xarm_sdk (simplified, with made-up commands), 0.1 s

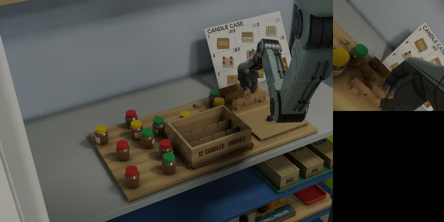R 596 -426 924, -5 -16 -99, 96 -27 0, 17, tips 19 38 148, 31 74 150, 8 74 149, -13 48 79. Base. Camera -394 895 1860, 64 -55 -54, -68 -74 -5
arm.set_servo_cartesian([596.0, -426.3, 924.4, 180.0, 9.7, 74.1])
arm.set_gripper_position(126)
arm.move_thumb(19.3, 38.0, 148.1)
arm.move_index(30.5, 74.3, 149.6)
arm.move_middle(8.3, 74.0, 149.3)
arm.move_ring(-13.4, 48.4, 79.4)
base.move(0.0, 0.0, 0.0)

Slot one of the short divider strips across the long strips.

arm.set_servo_cartesian([595.5, -425.5, 921.0, 179.8, 10.0, 73.8])
arm.set_gripper_position(127)
arm.move_thumb(19.3, 37.8, 148.1)
arm.move_ring(-13.4, 48.6, 78.8)
base.move(0.1, 0.0, 0.0)
